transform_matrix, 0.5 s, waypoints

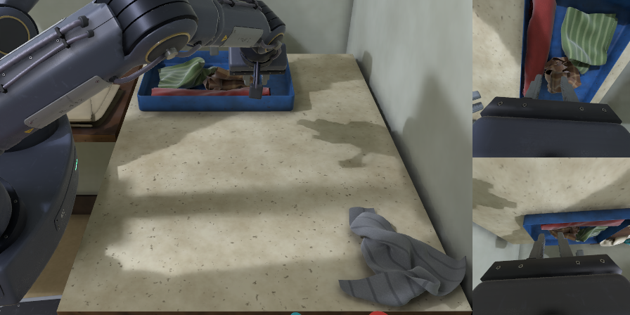R 548 227 129, 8 64 -76, -99 10 -2, 26. L 469 400 134, 2 0 -100, -3 100 0, 39. Base. Camera 398 -712 611, 9 80 -59, 99 -11 0
right matrix: -0.061 -0.995 0.080 0.548 -0.763 0.098 0.639 0.227 -0.644 -0.022 -0.765 0.129; gripper: 0.026
left matrix: -0.999 -0.030 0.022 0.469 -0.030 1.000 -0.004 0.400 -0.022 -0.005 -1.000 0.134; gripper: 0.039
base: 0.000 0.000 0.000

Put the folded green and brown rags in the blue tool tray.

left matrix: -0.923 0.008 0.385 0.477 -0.012 0.999 -0.049 0.393 -0.385 -0.050 -0.922 0.096; gripper: 0.036
